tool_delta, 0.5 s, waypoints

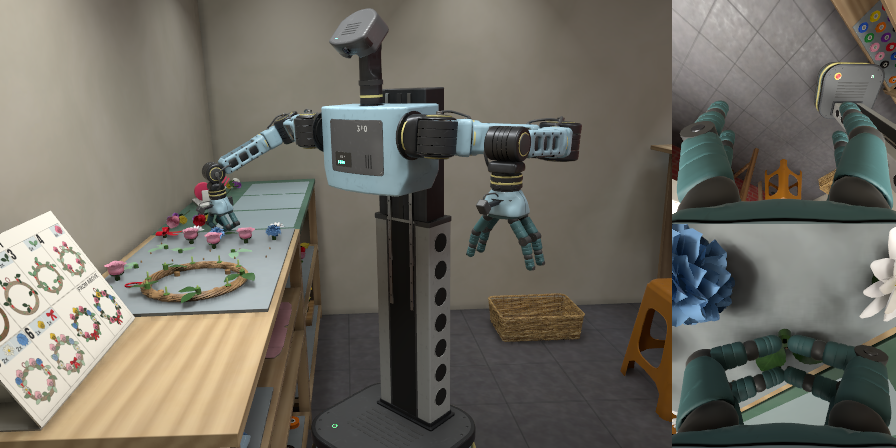R -409 502 1882, 7 100 7, -74 0 67, 4, tips 19 -10 108, 19 11 108, -19 6 108, -19 -6 108. L 319 354 1070, 0 100 0, -68 0 74, 112, tips 19 66 131, 19 -66 131, -19 -66 131, -19 66 131. Base. Camera 513, -1 25 97, 100 5 0

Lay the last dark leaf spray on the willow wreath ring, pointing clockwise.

R511486459499500501496t500503498i500495497m500496497r500504498 L500501500 B500500500
